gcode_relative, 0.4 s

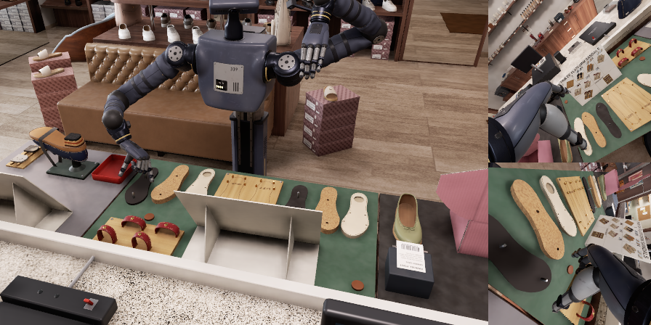R 497 -220 102, 40 -4 -91, -21 97 -13, 72, tips 15 -12 123, 15 106 124, 6 43 75, -10 40 66, -21 39 60. L 280 340 507, 0 0 -100, -100 0 0, 96, tips 15 12 123, 21 -106 124, 4 -106 125, -13 -107 122, -28 -104 102. Camera 1548 599 988, -78 -30 -55, -34 94 -1

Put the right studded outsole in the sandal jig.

T1 G91 G1 X-49.5 Y-28.4 Z7.6 A2.6 B16.8 C-5.4 S71.5
